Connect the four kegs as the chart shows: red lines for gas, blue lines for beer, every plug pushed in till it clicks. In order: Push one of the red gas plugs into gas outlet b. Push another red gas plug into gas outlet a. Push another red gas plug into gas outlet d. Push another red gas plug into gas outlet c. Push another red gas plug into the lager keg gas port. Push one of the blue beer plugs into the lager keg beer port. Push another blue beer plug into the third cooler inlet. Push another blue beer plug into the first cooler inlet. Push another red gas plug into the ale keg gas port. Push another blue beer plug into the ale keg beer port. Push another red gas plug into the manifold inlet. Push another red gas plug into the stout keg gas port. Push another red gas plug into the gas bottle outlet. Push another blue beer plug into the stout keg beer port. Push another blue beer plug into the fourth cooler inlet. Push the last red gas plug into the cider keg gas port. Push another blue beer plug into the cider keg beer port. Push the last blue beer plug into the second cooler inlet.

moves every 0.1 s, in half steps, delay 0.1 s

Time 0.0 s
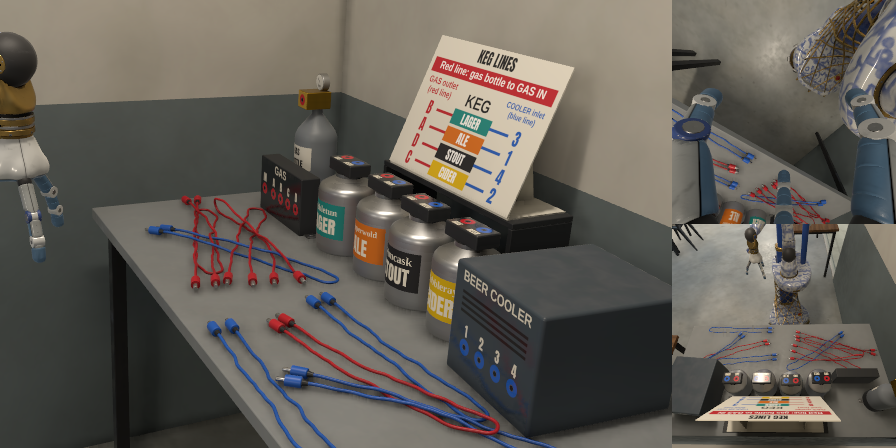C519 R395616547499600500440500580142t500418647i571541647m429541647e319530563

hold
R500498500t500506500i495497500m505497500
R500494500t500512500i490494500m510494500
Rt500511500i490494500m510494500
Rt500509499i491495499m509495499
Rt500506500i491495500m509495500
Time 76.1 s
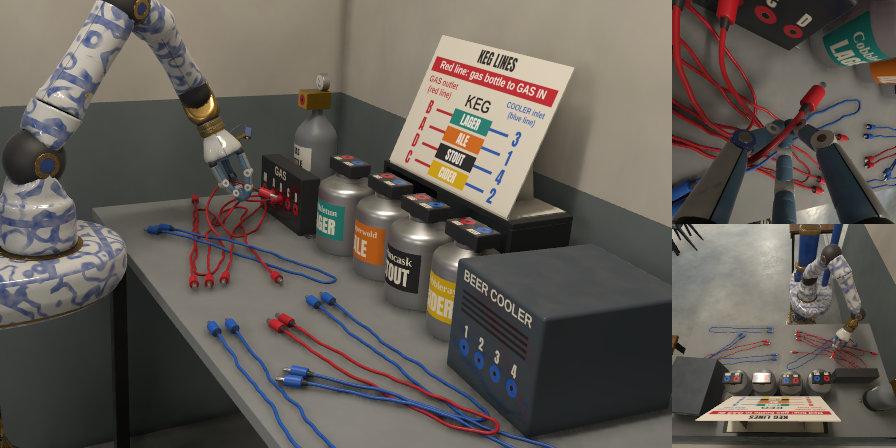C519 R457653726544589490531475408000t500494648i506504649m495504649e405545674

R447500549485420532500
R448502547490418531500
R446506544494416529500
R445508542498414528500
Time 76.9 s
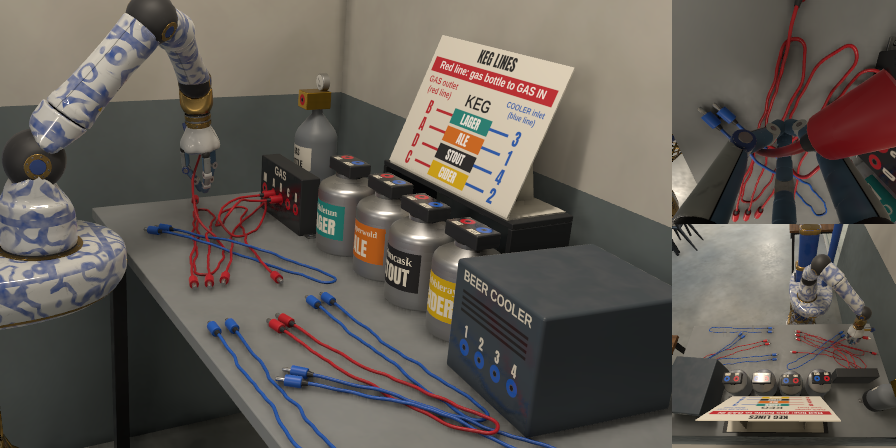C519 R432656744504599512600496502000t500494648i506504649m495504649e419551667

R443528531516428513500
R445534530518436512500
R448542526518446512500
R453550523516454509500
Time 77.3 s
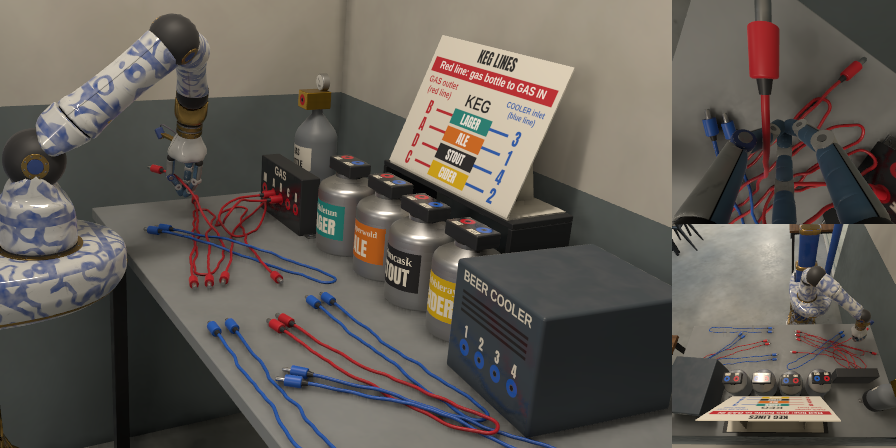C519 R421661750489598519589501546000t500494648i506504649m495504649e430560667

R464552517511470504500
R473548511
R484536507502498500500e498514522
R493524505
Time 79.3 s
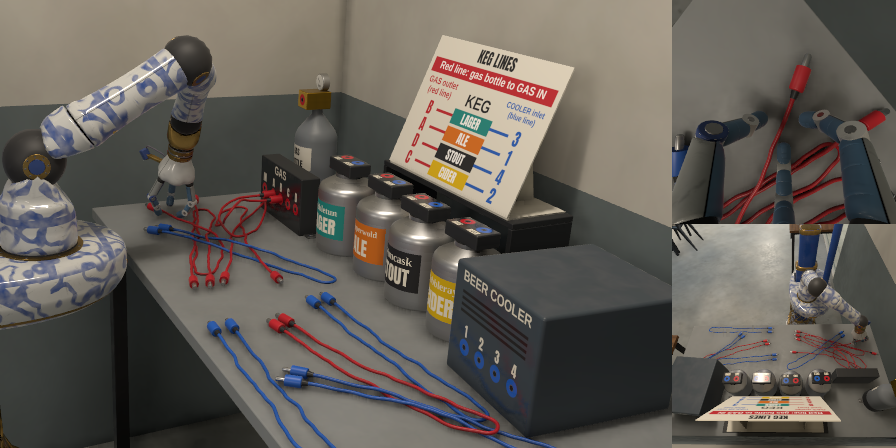C519 R411675755480595524576500565042t500470647i525514646m475514647e435570673

hold
hold
R497488504500498500500t500506500i495498500m505497500
R494472507500496500500t500511500i490495500m509495500
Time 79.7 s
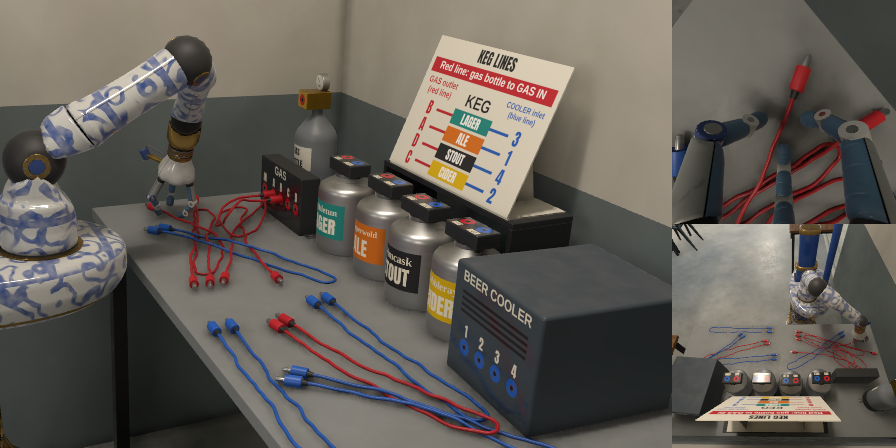C519 R411674755480595524576500565044t500470647i526515646m474515647e435570673

R489450512498490500500t500503499i496498499m504498499
R486430518498482500500t500501500i499499500m501499500
R483414523498478500500t500503500i497498500m503498500
R483414523498476500500t500504499i496498499m504498499e484484507
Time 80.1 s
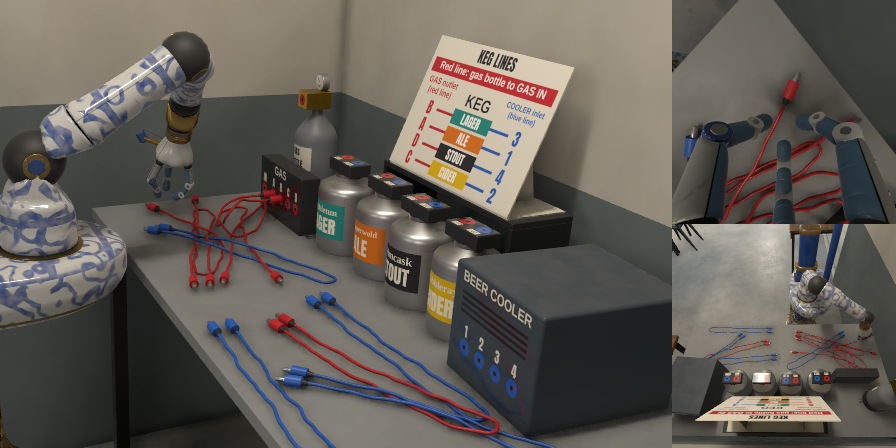C519 R409665758479595522571500570031t500476646i520512646m480512646e434568672

R483448521498482500500t500501500i499499500m502499500e487492514
R489490516498490500500t500501500i499500500m501500500
R494516509t500503499i496498498m504497498
R500520502t500501500i499499500m501499500
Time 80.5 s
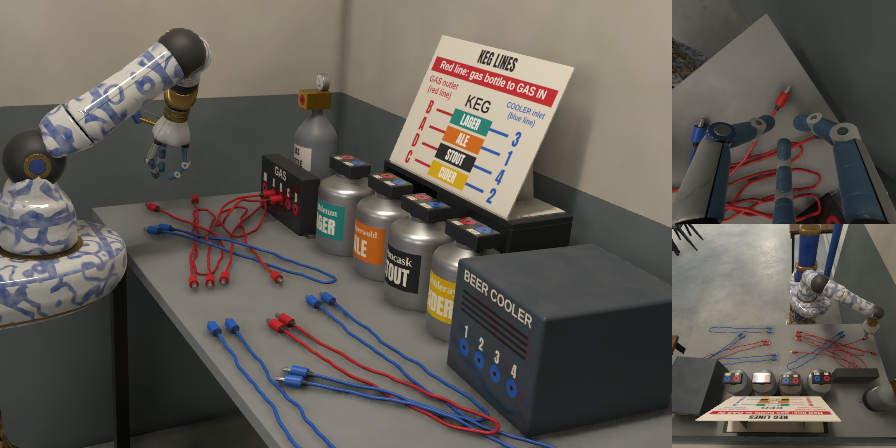C519 R406654762477596518562500579026t500479646i518510646m482510646e432567674

R500512500t500501500i499499500m502499500
Rt500503499i496497498m505498498
Rt500499500i501500500m500501500
Rt500502499i497498499m503498499
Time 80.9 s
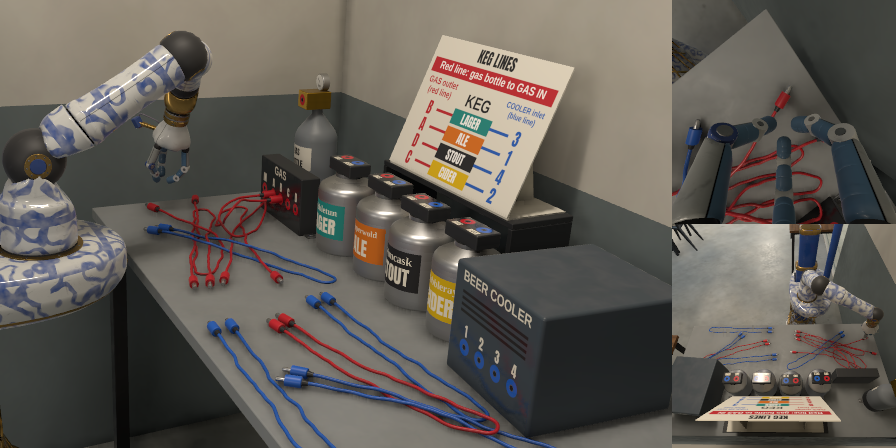C519 R406657762477596517562501579017t500482645i514508645m486508645e432569675

R500502500t500497501i503502502m497502502
R500512498t500502500i499500500m502499500
R499526496502502500500t500505499i495497498m506497498
R499546496502504500500t500500501i501501501m498501501
R501562496502506500500
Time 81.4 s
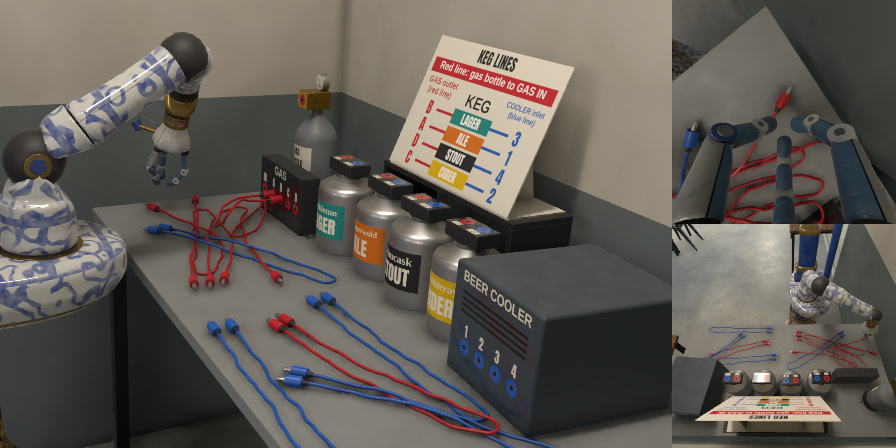C519 R406659762477596518562500578016t500483645i514508645m488508645e433570676

R500562498500506500500
R500554498
R500540498t500499500
R500532498
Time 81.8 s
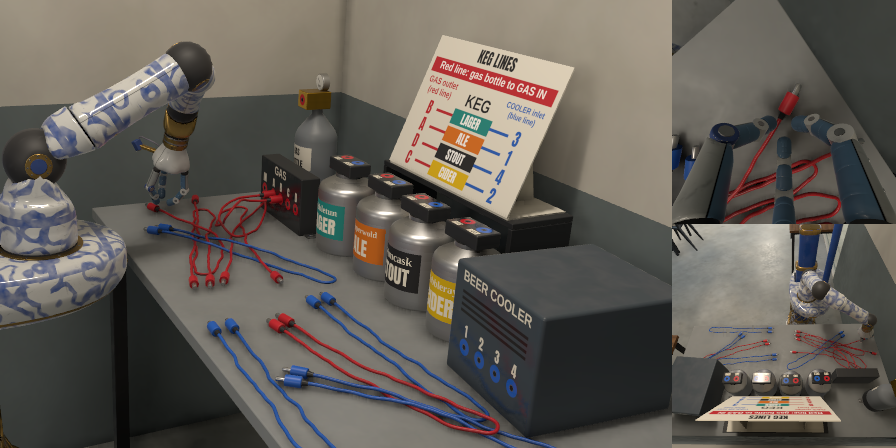C519 R406672761477596519565500576021t500482647i516509646m484509647e435575678

R500522500
R500518500
R500512500e495498505
R500512500e495498505
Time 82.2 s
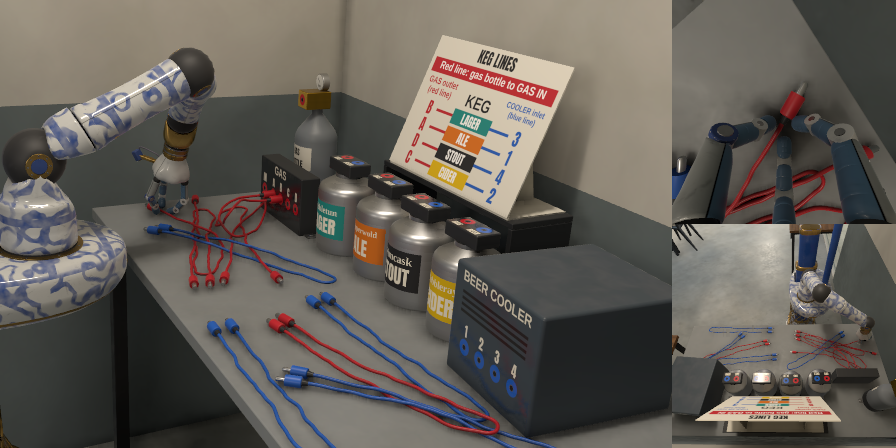C519 R406677761478596519565500576020t500481647i516510646m486509645e435577680

Rm495501503e498500502
Rm494502503
Rm493502503
Rm492503504
Rt500502500i498499500m495501503
Rt500504500i496497500m499499503
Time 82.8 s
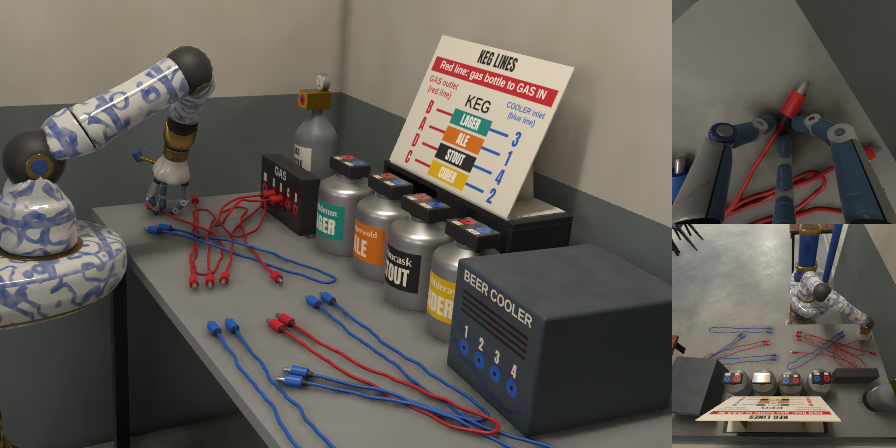C519 R406677761478596519565500576019t500481646i516510646m488508644e434576680

hold
Rt500504500i496497500m500499502
Rt500504500i496498500m500499502
R498508502t500504500i496498500m501499502
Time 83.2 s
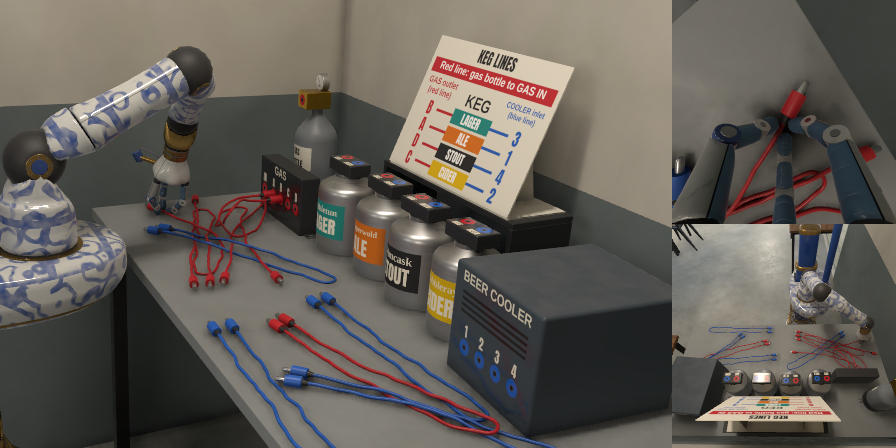C519 R406677761478596519565500576011t500485646i512507647m491507645e434577680

Rt500504501i495497500m501498502
Rt500505500i495497500m502498501
Rt500506500i495496500m502497501
Rt500501499i494495499m498500500
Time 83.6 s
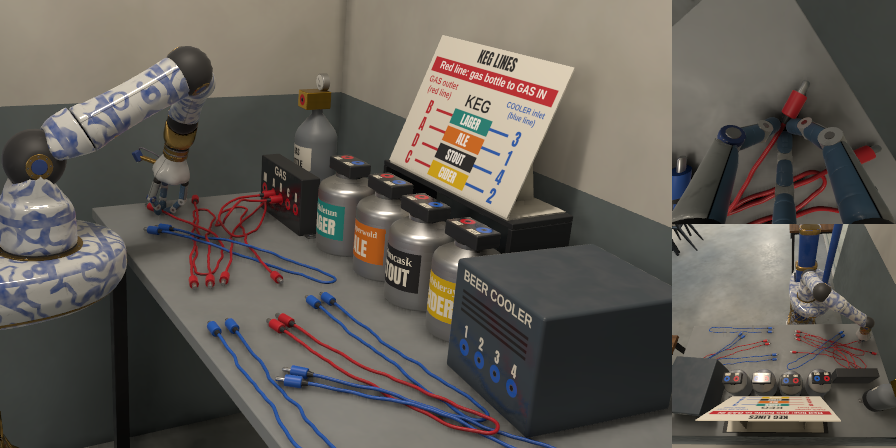C519 R406677761477596519565500576007t500487648i509506648m492506646e434576680

Ri493494498
Rt500504498i495496497m501498499
Rt500508498i493494495m505496498
Rt500511496i489492492m509494496
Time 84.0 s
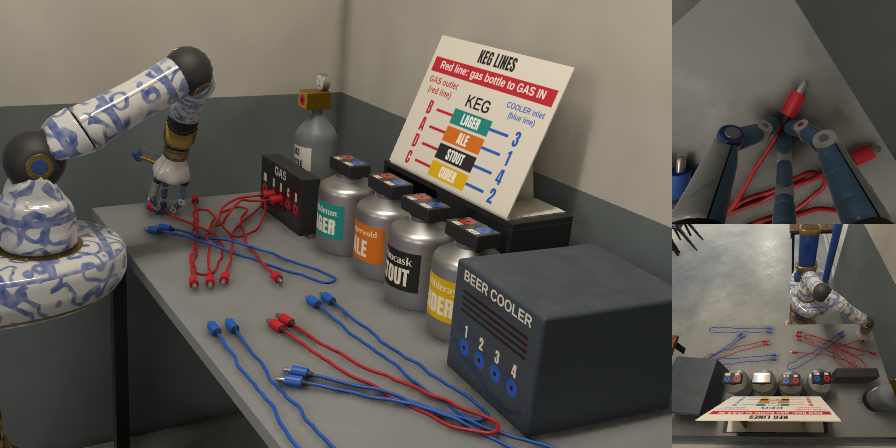C519 R406677761477596519565500576005t500486647i506505649m492506646e434577680

R500508502t500513495i487490491m511492494
R500502502
R500490502
R502466500
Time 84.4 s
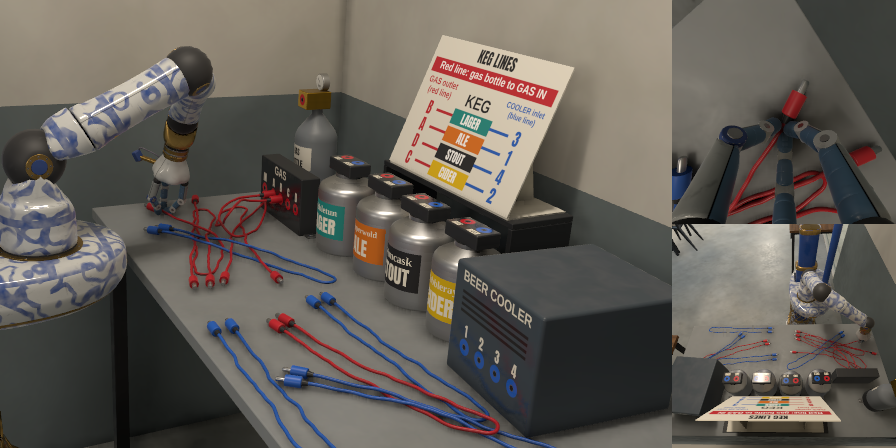C519 R406677761477596518565501576003t500488647i504506647m493505646e434577680

R503444496t500510495i490491493m509493495
R507430493t500508496i494493495m506495496
R508428491t500507497i494493496m505495497
R510442492t500508496i493492495m506495496
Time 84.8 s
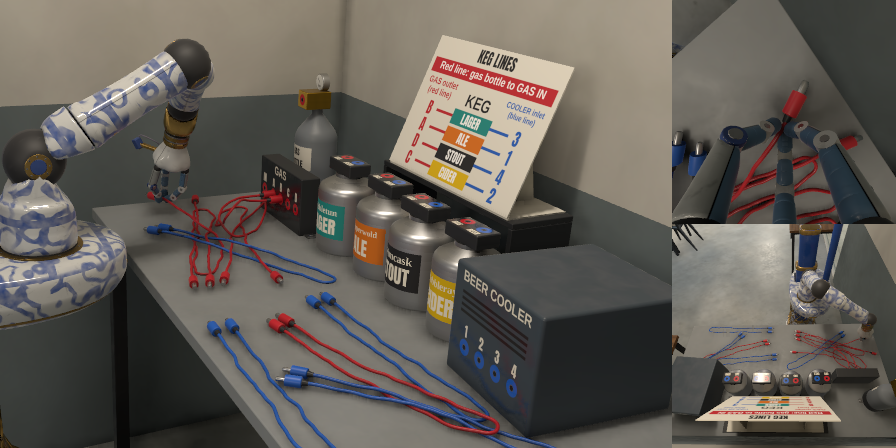C519 R406669761478596519565500576003t500488648i504506647m493506646e434572676

R506464493500500500500t500509495i492492494m508494495
R503484496t500509496i493493495m507495496
Rt500507497i495494496m505496497
hold
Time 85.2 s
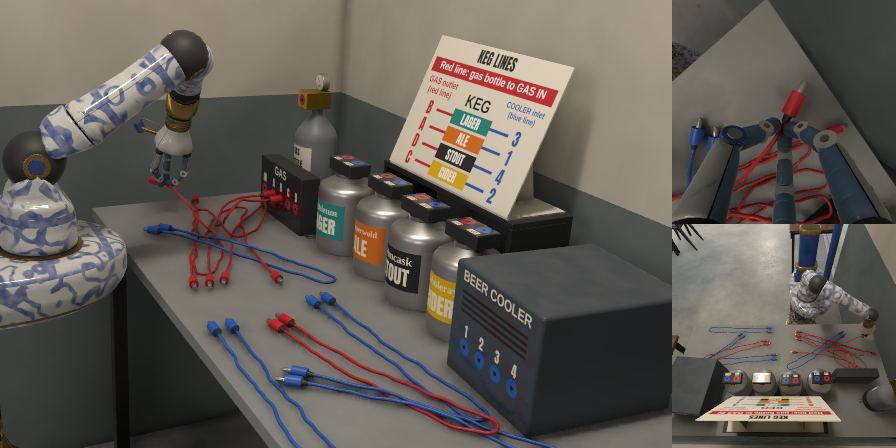C519 R408658759478596519565500576003t500487648i504506647m493505646e433568672

hold
hold
R510500492
R522502480
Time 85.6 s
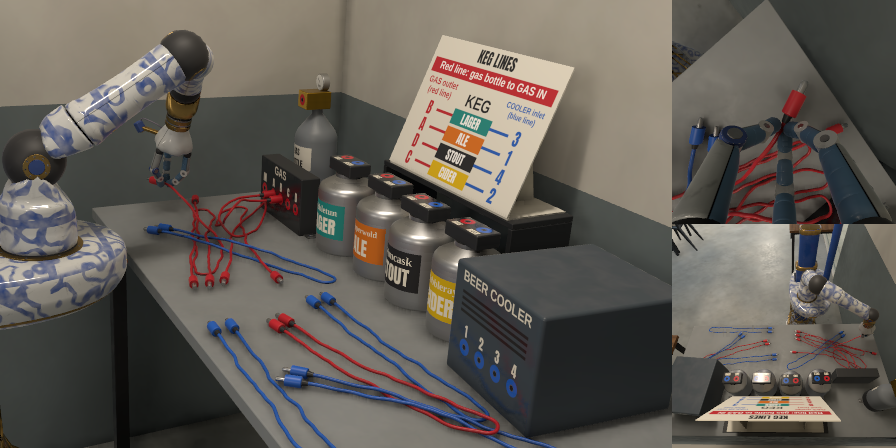C519 R408658759478596519565500576003t500487648i504506647m493506646e433568672

R545506458
R562506443500504500500e519492445
R577496434494524499500e504472440
R578482436489550496500
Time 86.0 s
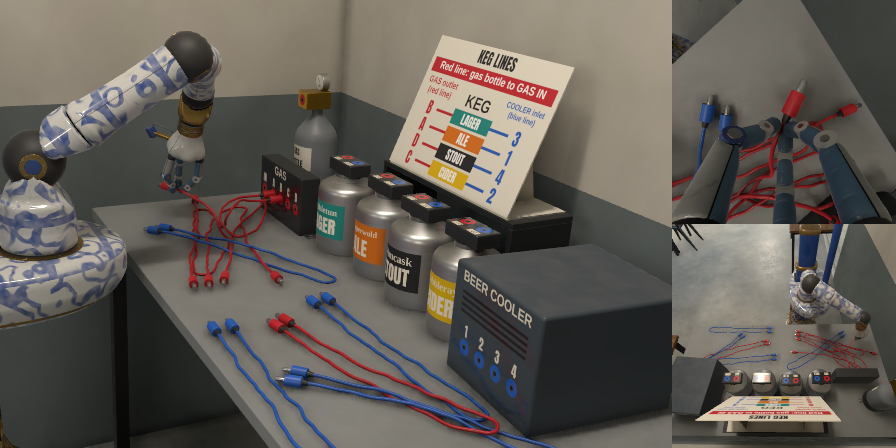C519 R419659750478596520567500574004t500487648i504506647m493506647e437567664

R573468451487572495500
R568458467487586493500t500508497
R566464477491590494500t500509496i493493495m506494496
R565474480493592493500t500510495i492492494m508493495
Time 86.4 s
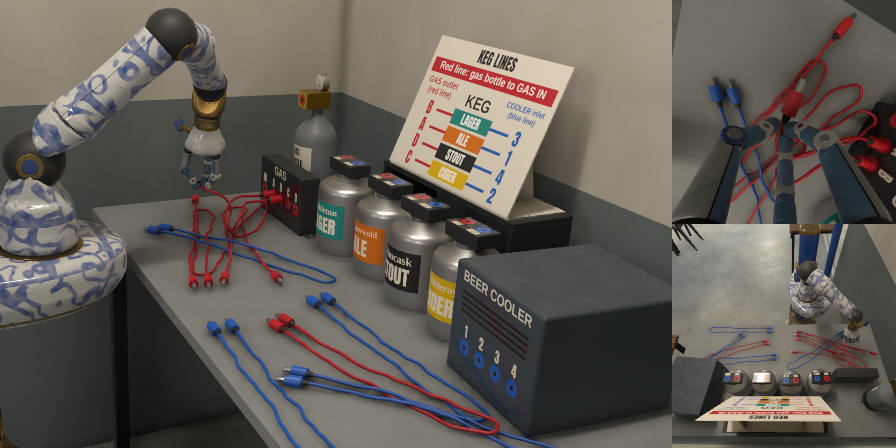C519 R433653741490598520593502537004t500487648i504506647m493507647e430556656

R567484481497594493500t500511495i491492494m509492495e448460514
R567490483502594492500i490491493m510492494
R569496479508592491500t500512494i489491492m511491493
R574502478510592490500
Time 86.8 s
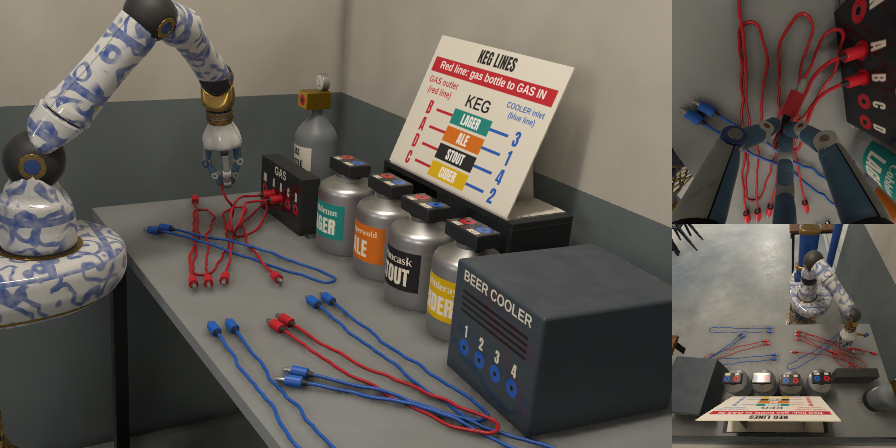C519 R449649736510598518593498462003t500487648i504505647m493506647e421548658

R578512479514590491500
R577526483516584491500
R559546490514560493500
R537560499507532495500
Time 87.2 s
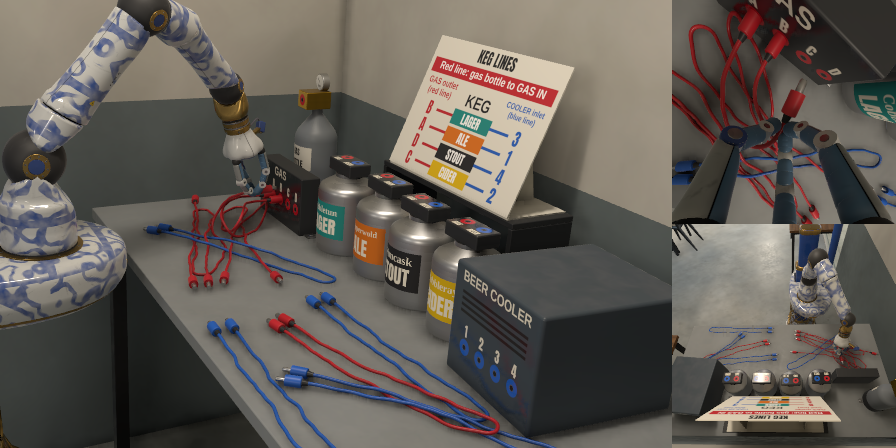C519 R466653732526595516553500415003t500487648i504505647m493506646e417547662

R518552504503512496500
R509536504e505514524
Re499506514
R500506502t500509496i492493495m507494496
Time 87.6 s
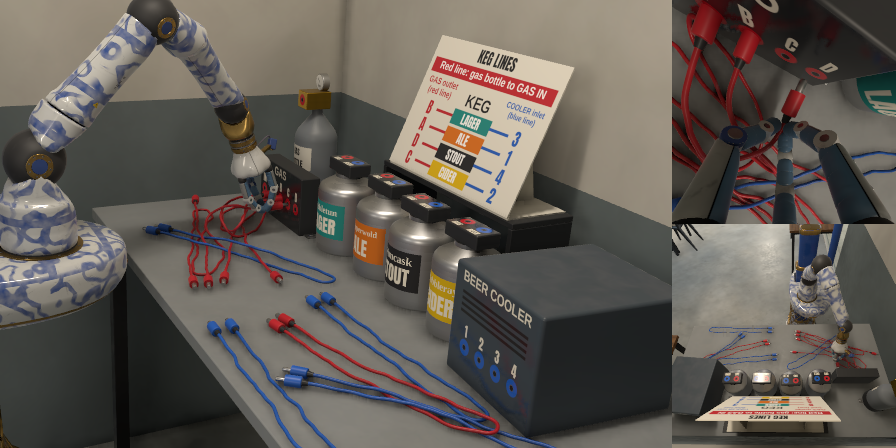C519 R469662732529594516545501410003t500487648i504505647m493506646e419551668

R498502500t500507497i495494496m504496497
hold
hold
hold
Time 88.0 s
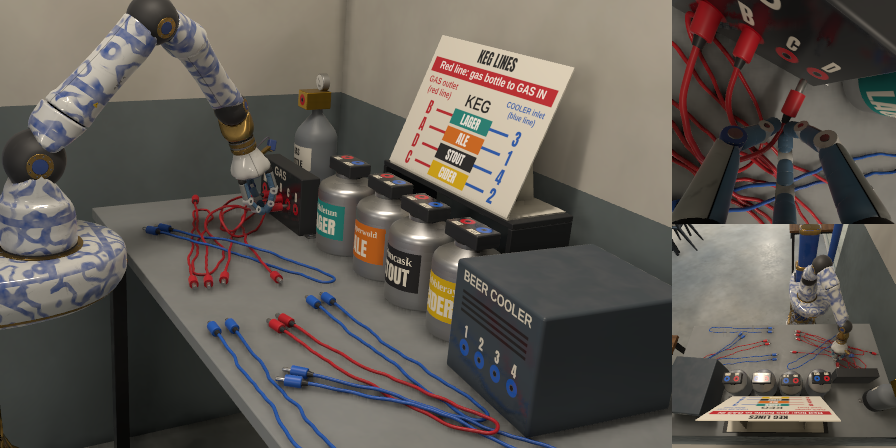C519 R469663733529594516545501411004t500487648i504506647m493506647e419551669

R502502498500500502500
R507504495500502502500
R512504492497504504500
R514504493497506505500
R513504496
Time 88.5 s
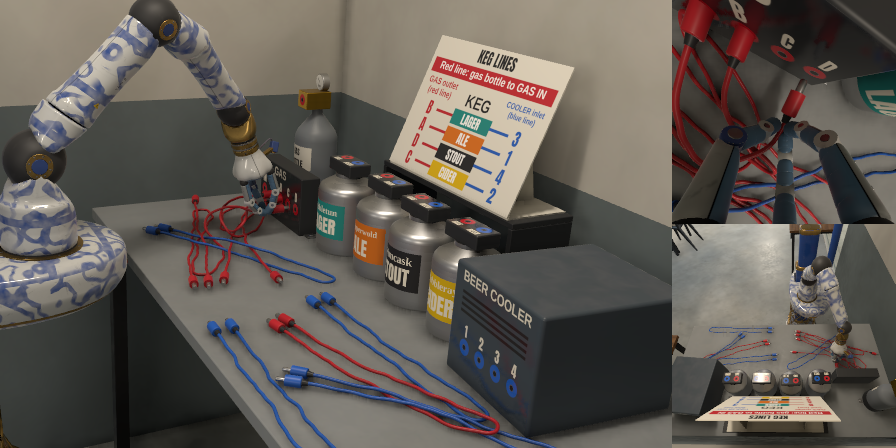C519 R471664732528595514544501410004t500487648i504506647m493506647e421552668

R509504498
hold
R502500500
hold
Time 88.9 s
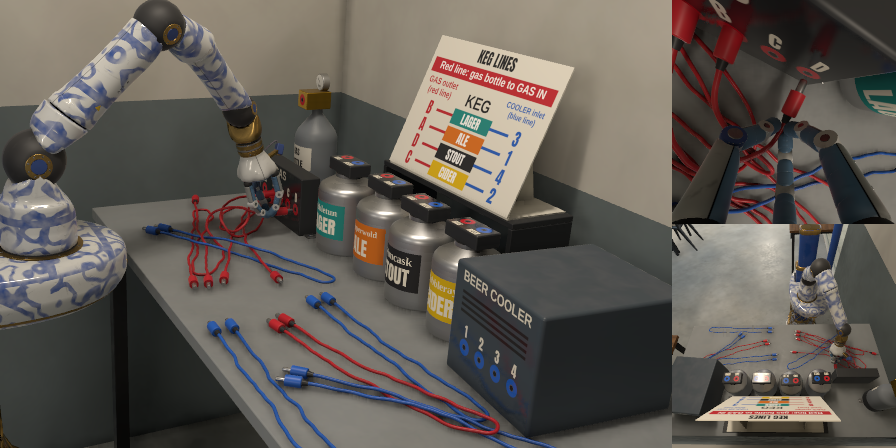C519 R472664731527595513542501409004t500487648i504506647m493506647e422554668

hold
R504498501
R507498504
R509498504
R511500506
